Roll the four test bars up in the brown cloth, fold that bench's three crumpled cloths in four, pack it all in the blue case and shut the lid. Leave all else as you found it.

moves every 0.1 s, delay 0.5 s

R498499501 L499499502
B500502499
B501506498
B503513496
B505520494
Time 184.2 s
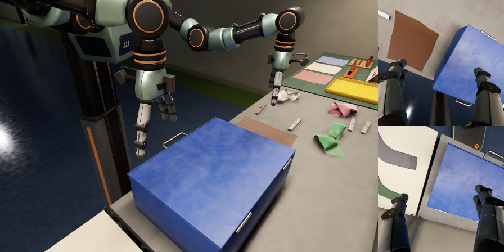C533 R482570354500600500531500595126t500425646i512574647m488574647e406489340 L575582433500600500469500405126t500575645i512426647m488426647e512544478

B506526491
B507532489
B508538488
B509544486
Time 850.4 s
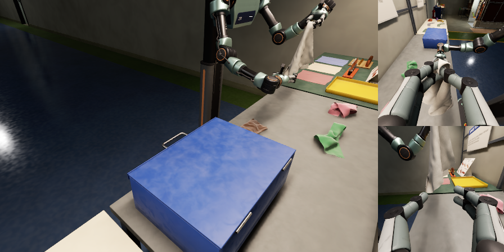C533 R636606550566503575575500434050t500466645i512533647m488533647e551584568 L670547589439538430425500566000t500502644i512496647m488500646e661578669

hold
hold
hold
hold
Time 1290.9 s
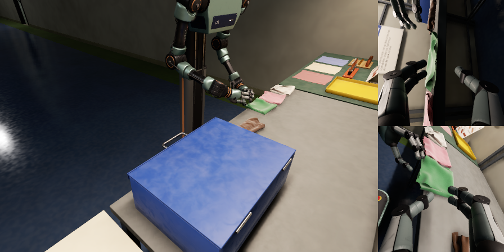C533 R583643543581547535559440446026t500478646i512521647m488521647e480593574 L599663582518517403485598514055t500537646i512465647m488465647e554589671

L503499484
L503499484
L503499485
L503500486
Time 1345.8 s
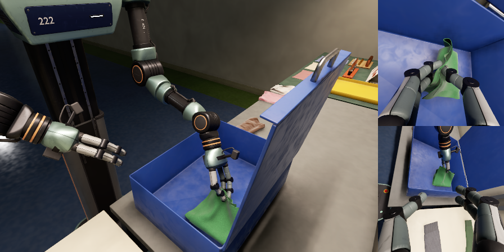C533 R454588352575563522562447442056t500463646i512536647m488536647e349571387 L528639368523576440439463430000t500507647i512494648m488493648e460571457

L504506500497500502500
L504506499497500502500
L504506499497500502500
L504506498497500503500
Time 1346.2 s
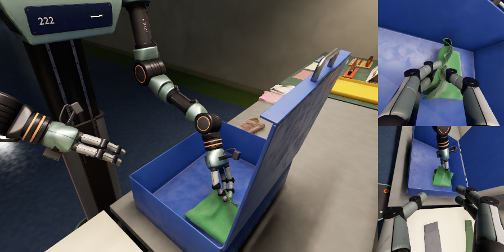C533 R454588352575563522562447442056t500463646i512536647m488536647e349571387 L529642369521575438439460431000t500507647i512494648m488493648e463571457

L505506498497500503500
L505506499496500503500
L505506499496500503500
L504505499497500503500
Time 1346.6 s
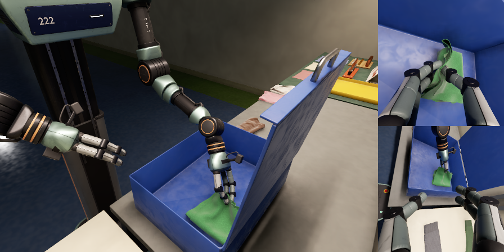C533 R454588352575563522562447442056t500463646i512536647m488536647e349571387 L530646368519574435441456433000t500507647i512494648m488493648e467570456

L502503499498500502500
hold
L499499501
hold
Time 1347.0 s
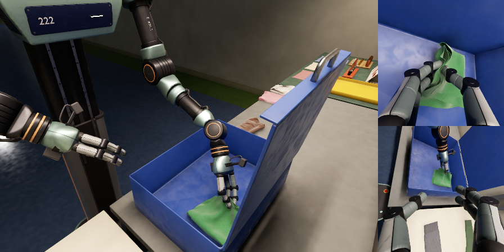C533 R454588352575563522562447442056t500463646i512536647m488536647e349571387 L533649367516571431443450435000t500507647i512494648m488493648e472568454

hold
hold
L500499502498500502500t500483492i500513494m500513494
L501499503496500503500t500494496i500503497m500503497
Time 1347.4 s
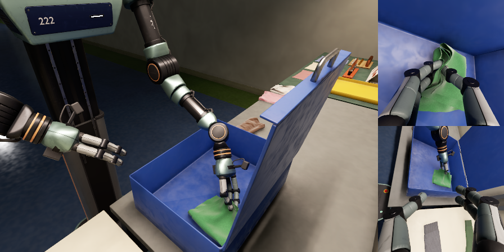C533 R454588352574563522562447442056t500463646i512536647m488536647e349571387 L534650367514570430444447436000t500507647i512494648m488493648e475567453

L502499504495500504500t500512499i500487499m500487499
L502499504496500504500t500521499i500479499m500479499
L502498504496500503500t500523499i500477499m500478499
L501498503497500502500t500514500i500486500m500487500
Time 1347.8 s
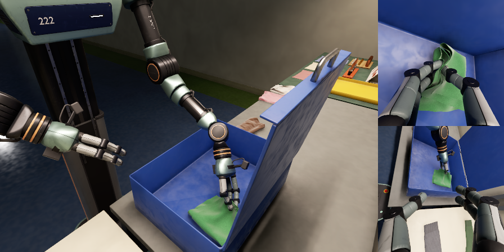C533 R454588352574563522562447442056t500463646i512536647m488536647e349571387 L534650367514569429444447436000t500507647i512494648m488493648e475567453

L501498503498500502500
L502498503498500502500t500501500
L502498505
L503498506499500501500
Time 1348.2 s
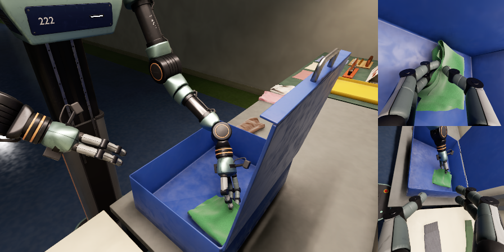C533 R454588352574563522562447442056t500463646i512536647m488536647e349571387 L535650368510566425447440440022t500520646i512481647m488480647e478566454

L504497507
L505496509
L505496509
L505497509
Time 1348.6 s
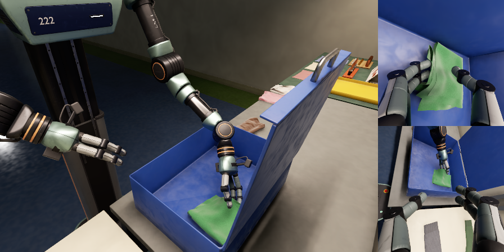C533 R454588352575563522562447442056t500463646i512536647m488536647e349571387 L535649369509563423449437442040t500530645i512472647m488472647e480566455

L506496509
L506495510
L504490509501500498500
L503484509502500497500
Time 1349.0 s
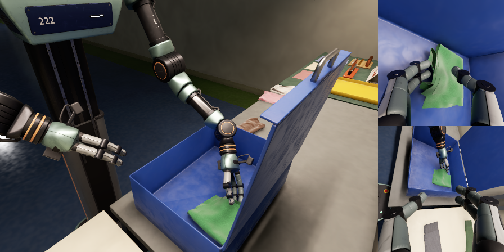C533 R454588352574563522562447442056t500463646i512536647m488536647e349571387 L538648372508563423449436442040t500529645i512472647m488472647e481566457

L502480509503500497500
L502481509504500497500
L501487505
hold
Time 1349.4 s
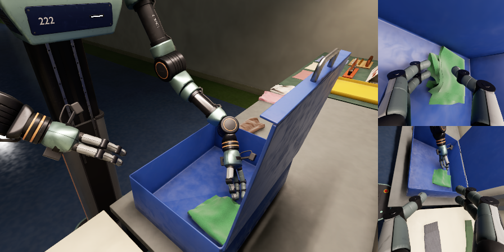C533 R454588352574563522562447442056t500463646i512536647m488536647e349571387 L540647376508563423449436442040t500529645i512472647m488472647e480567461

L500499500
hold
Lt500513500i500489500m500509500
Lt500526500i500478501m500512501
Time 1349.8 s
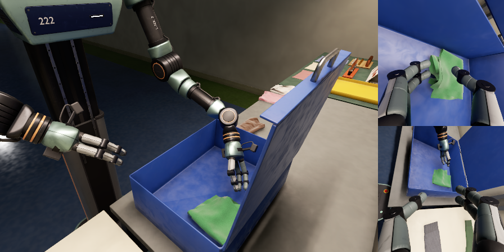C533 R454588353575563522562447442056t500463646i512536647m488536647e349571387 L541640379511567426447441439040t500529645i512472647m488472647e477569467

Lt500514502i500478500m500513500
Lt500508502i500483500m500509500
Lt500504502i500491499
Lt500506502
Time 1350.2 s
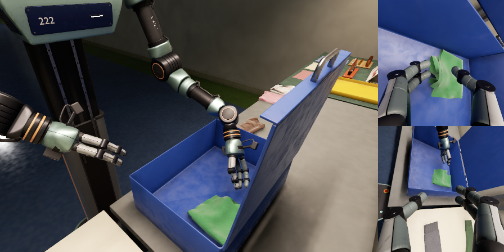C533 R454588352574563522562447442056t500463646i512536647m488536647e349571387 L542640379511567426447441439041t500530645i512472647m488472647e477569466

Lt500507501
Lt500508501m500501500
Lt500509500
Lt500509500
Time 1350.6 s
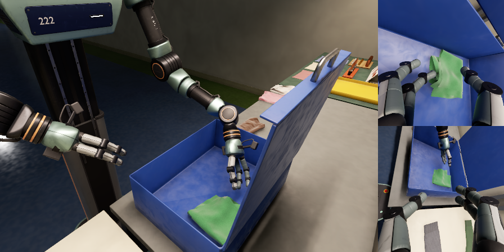C533 R454588352575563522562447442056t500463646i512536647m488536647e349571387 L542640379511567426447441439064t500548647i512449647m488485647e477569467

Lt500509499
Lt500509498
Lt500510498
L499499501t500509497
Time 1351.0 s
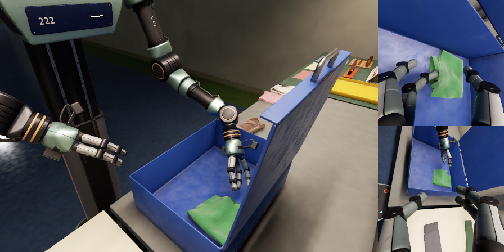C533 R454588352574563522562447442056t500463646i512536647m488536647e349571387 L542640379511567426447441439074t500557649i512446647m488487647e477569466

L498501502502504498500t500507498
L497504502504507496500t500504498
L496505502505509495500
L496505503505509495500
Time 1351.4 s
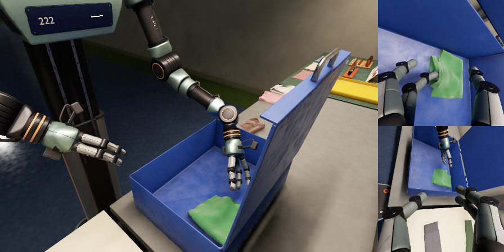C533 R454588352574563522562447442056t500463646i512536647m488536647e349571387 L542640379511567426447441439085t500568648i512446647m488487647e477569466

L496504503505509496500
L496505503506509496500
L496505502506509495500
L496505503505508495500
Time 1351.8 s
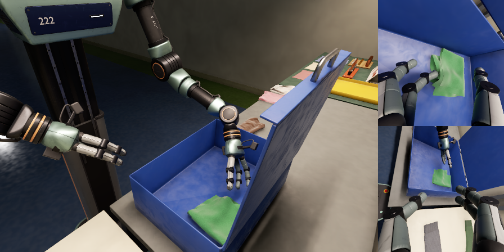C533 R454588352574563522562447442056t500463646i512536647m488536647e349571387 L541641380509569428441446441093t500577645i512446647m488487647e478568466

L496504502505508496500
L495505502505508496500
L496505500504506497500
L495507499502504498500
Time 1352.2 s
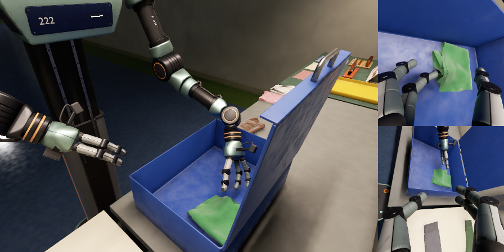C533 R454588352574563522562447442056t500463646i512536647m488536647e349571387 L539644381504574433430454445094t500577645i512446647m488487647e479568464

L496507496
L496507495
hold
L498501500
